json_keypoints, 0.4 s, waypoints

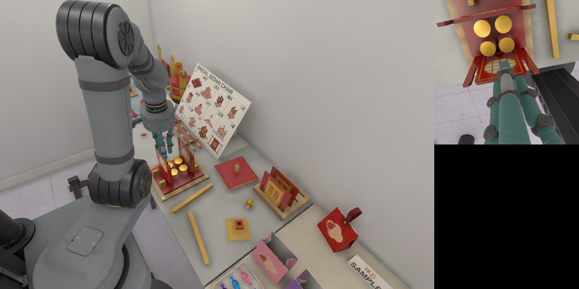R 363 285 924, 2 1 -100, 51 -86 0, 22. Base. Camera 165 -252 1505, 45 56 -70, 80 -59 5
{"arm": {"points": [360.9, 283.5, 1043.6, 352.4, 302.9, 923.6, 374.1, 266.6, 923.7]}, "base": [0.0, 0.0, 0.000]}

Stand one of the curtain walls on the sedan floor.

{"arm": {"points": [456.1, 176.9, 1062.7, 441.1, 190.5, 942.5, 473.7, 163.8, 942.8]}, "base": [-0.1, 0.1, 0.000]}
